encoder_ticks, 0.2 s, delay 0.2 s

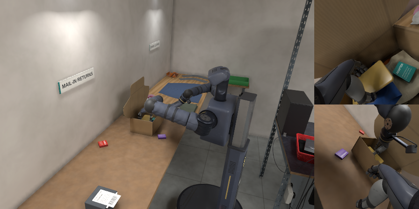R joints 86 58 -86 134 64 -62 43, 430 -117 899, 1 1 -100, 77 63 2, 80, tips 15 -1 124, 21 94 125, 3 94 125, -13 95 122, -28 96 107. L joints 102 14 -110 89 62 -73 95, 614 18 879, 2 0 -100, -98 -21 -2, 69, tips 15 -6 124, 21 -90 126, 4 -90 125, -13 -85 122, -27 -84 111. Torso joints 594. Base. Camera -299 1369 1742, 47 -78 -41, -85 -52 3
3021,2705,1073,3575,2773,1339,2537,80,15,-1,124,21,94,125,3,94,125,-13,95,122,-28,96,107,3208,2208,798,3062,2757,1219,3131,69,15,-6,124,21,-90,126,4,-90,125,-13,-85,122,-27,-84,111,594,0,0,2048

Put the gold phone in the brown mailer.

3011,2689,1069,3577,2750,1335,2557,80,15,-1,124,21,94,125,4,93,125,-13,95,122,-28,96,106,3185,2206,789,3060,2732,1228,3147,55,15,-33,121,20,-75,125,5,-79,124,-12,-83,122,-27,-86,109,594,0,0,2048
